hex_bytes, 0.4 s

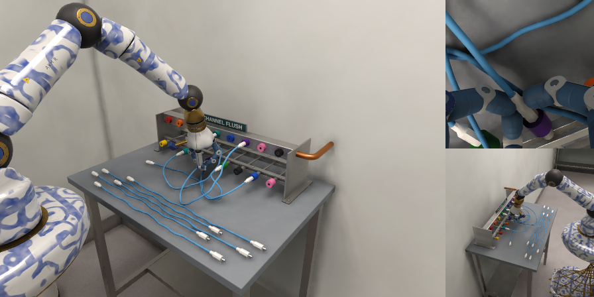R -59 468 910, 14 97 19, 15 -21 97, 7, tips 0 -12 131, 15 3 133, -7 -3 130. Base. Camera 511, 0 41 91, 100 0 0

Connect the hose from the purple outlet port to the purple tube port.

8237B87EB800800800FFF8007D582A8388238527CE819838806800801
